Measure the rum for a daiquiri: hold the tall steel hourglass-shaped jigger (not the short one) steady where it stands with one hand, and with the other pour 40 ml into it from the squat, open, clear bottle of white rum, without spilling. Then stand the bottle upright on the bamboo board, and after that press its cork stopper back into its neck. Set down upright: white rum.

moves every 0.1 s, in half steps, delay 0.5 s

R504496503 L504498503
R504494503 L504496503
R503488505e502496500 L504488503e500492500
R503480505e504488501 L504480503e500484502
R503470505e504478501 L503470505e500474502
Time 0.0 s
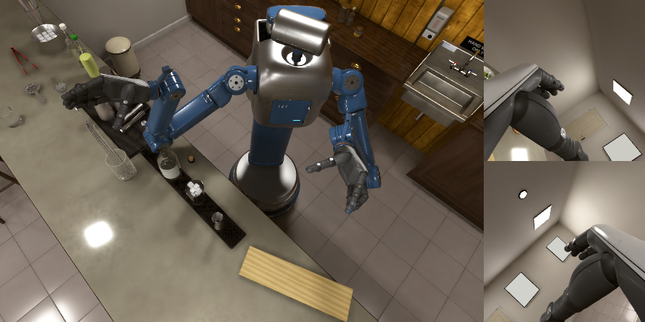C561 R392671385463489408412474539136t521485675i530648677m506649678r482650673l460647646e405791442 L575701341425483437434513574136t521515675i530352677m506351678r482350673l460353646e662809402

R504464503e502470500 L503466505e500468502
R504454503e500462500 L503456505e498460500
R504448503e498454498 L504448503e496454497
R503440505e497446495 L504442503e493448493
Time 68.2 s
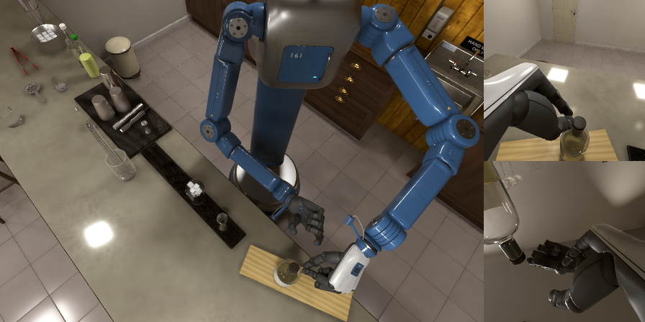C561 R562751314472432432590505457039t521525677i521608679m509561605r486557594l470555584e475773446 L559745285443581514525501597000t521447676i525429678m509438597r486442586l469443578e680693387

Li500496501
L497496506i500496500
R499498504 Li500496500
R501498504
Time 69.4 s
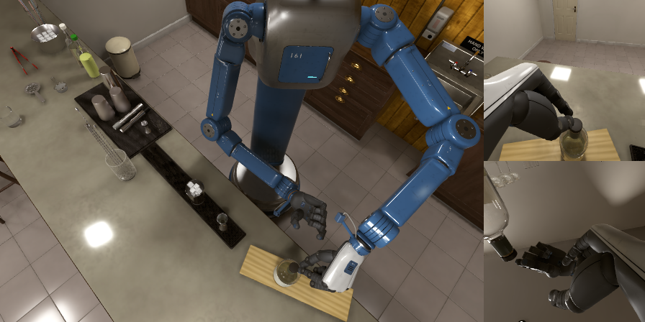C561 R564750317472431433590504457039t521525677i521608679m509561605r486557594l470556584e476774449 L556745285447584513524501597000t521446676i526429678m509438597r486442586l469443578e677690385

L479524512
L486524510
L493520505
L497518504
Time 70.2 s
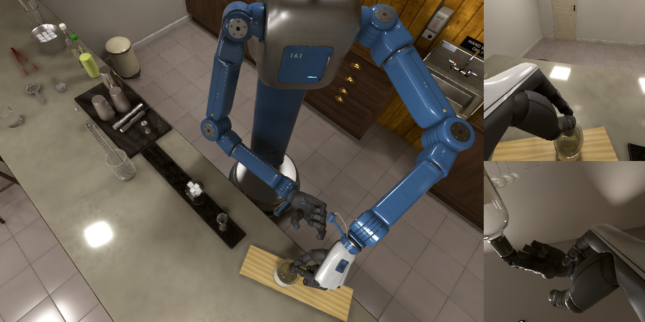C561 R564750317471431433590504457039t521525677i521608679m509561605r486557594l470556584e476774449 L552751287447584513524501597000t521446676i526429678m509438597r486442586l469443578e675693385

L496530501t499474489m500500496r500499496
Lt500474490i503525488m500500496r500499496l500499497
Lt502473490i506525489m500499496r500499496l500499497
Lt498509502i500493502m500501509r500502508l501502507
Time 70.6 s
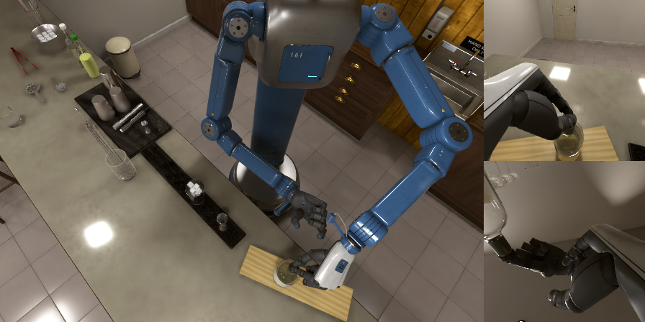C561 R564750318472431433590504457039t521525677i521608679m509561605r486557594l470556584e476774449 L553752287446583513524501597000t524444675i527428678m509438597r486442586l469443578e674694385

Lt498506503i500498502m500501514r500503512l501503511
L500530502t498503502
L497524504t497502502
L497514506t497500501
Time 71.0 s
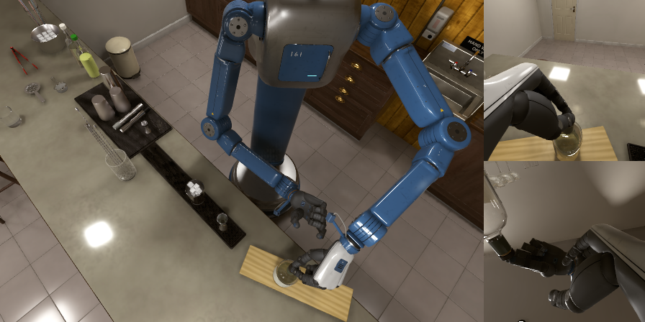C561 R564750318472431433590504457039t521525677i521608679m509561605r486557594l470556584e476774448 L552752287446583513525501597000t523441674i524427677m509437592r486440581l469441574e674695385

L497498506t497499501i500499500
L503482505500500500500t496503501i498490501e502490498
L516464501501500504500t496507500i498488500e512486502
R499496506500500500500 L540450495502500513500t499509500i498490499e521492506
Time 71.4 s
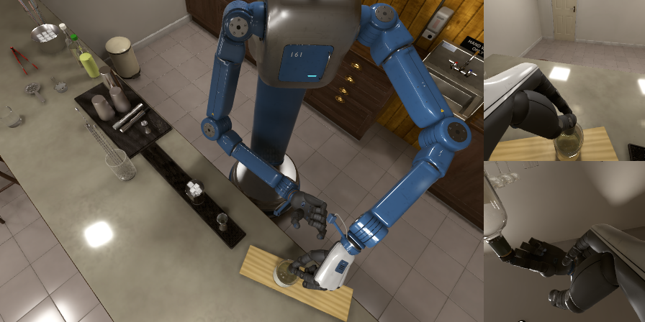C561 R564750318472431433590504457039t521525677i521608679m509561605r486557594l470556584e476774448 L553752287446583513525501597000t524444676i524427679m509438605r486443593l470444585e674695385

L563450492504500519500t501510500i499491499
L580458485508500524500t501510500i499492499
L583466483507500526500t500511500i499490500
L569476483506500523500t500511500i500490500
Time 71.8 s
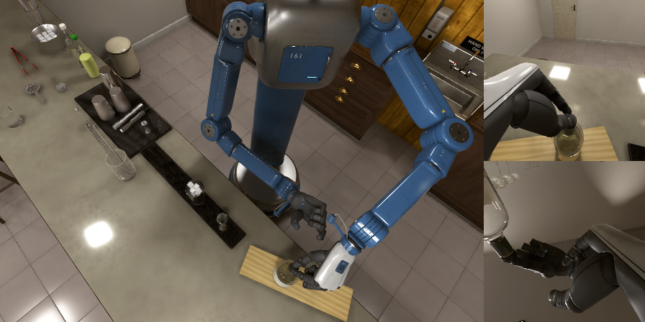C561 R563750317471432433590504457039t521525677i521608679m509561605r486557594l470556584e476774449 L553751286446583513524500597000t521445677i523421679m509438606r486443593l470444585e674694385

L547484489505500517500
L523490494504500511500i500496500
hold
hold
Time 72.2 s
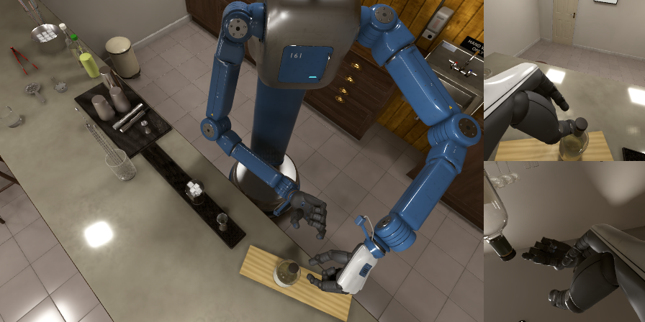C561 R564750318472432433590504457039t521525677i521608679m509561605r486557594l470556584e475774449 L565741284436575516524500597013t521458677i522409678m509438606r486443593l470444585e683694389

hold
hold
hold
R500498502 L500498502
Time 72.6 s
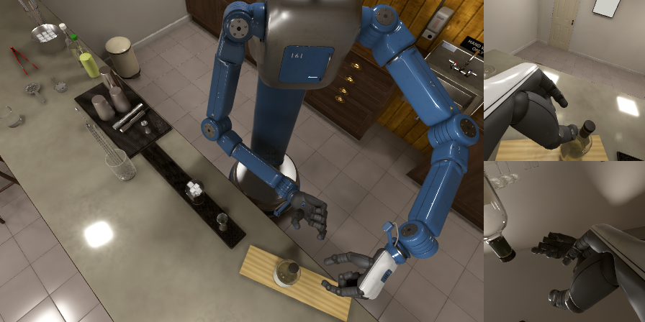C561 R564750317472432433590504457039t521525677i521608679m509561605r486557594l470556584e475774449 L575738281428567518524500597026t521467677i522401678m509438606r486443593l470444585e687700394

L498500502
hold
hold
L497496504
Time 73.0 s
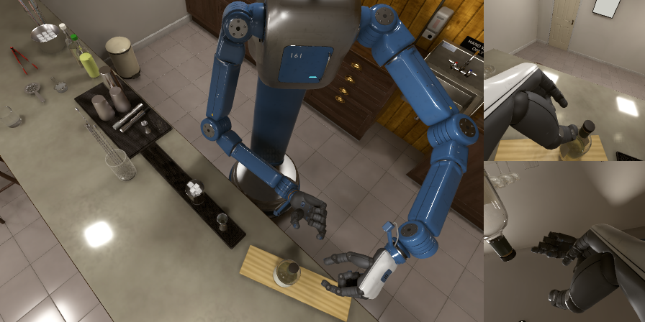C561 R564750317472432433590504457039t521525677i521608679m509561605r486557594l470556584e475774449 L574738282428567518524500597026t521467677i522401678m509438606r486443593l470444585e687700394

hold
hold
hold
hold
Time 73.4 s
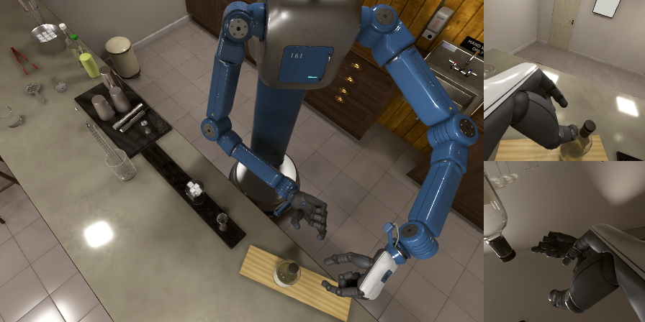C561 R564750317472432433590504457039t521525677i521608679m509561605r486557594l470556584e476774449 L575738281428567518524500597026t521467677i522401678m509438606r486443593l470444585e687700394

hold
hold
hold
hold
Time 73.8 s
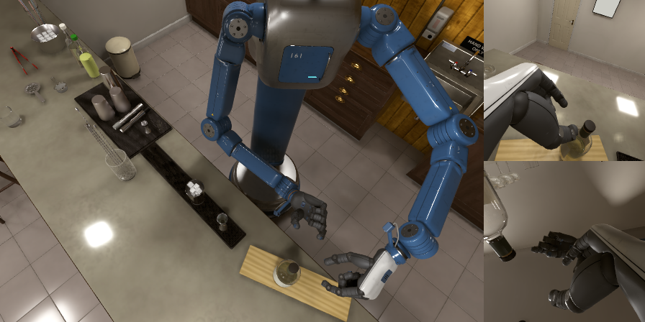C561 R564750317472432433590504457039t521525677i521608679m509561605r486557594l470555584e476774449 L575738282428567518524500597026t521467677i522401678m509438606r486443593l470444585e687700394

hold
hold
hold
hold
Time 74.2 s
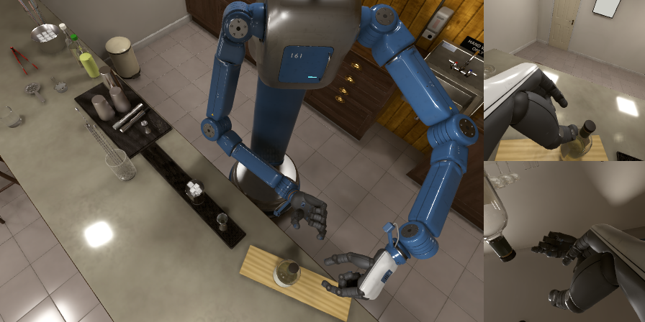C561 R564750317472432433590504457039t521525677i521608679m509561605r486557594l470556584e476774449 L575738281428567518524500597026t521467677i522401678m509438606r486443593l470444585e687700394

hold
hold
hold
hold
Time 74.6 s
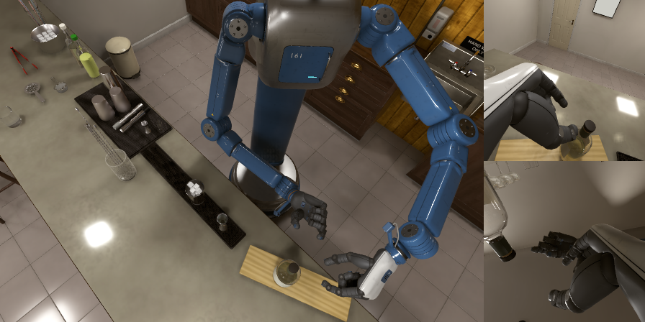C561 R564750317472432433590504457039t521525677i521608679m509561605r486557594l470556584e476774449 L575738281428567518524500597026t521467677i522401678m509438606r486443593l470444585e687700394

hold
hold
hold
hold
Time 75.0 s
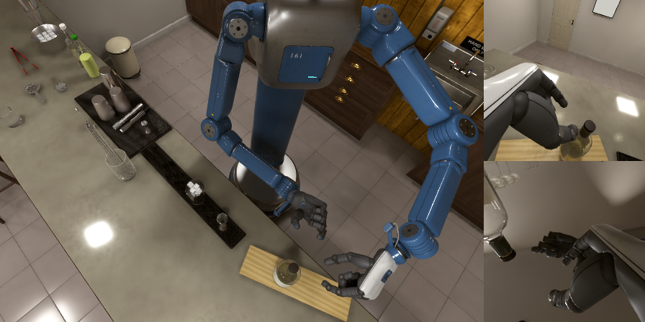C561 R564750317472432433590504457039t521525677i521608679m509561605r486557594l470556584e476774449 L575738281428567518524500597026t521467677i522401678m509438606r486443593l470444585e687700394

done
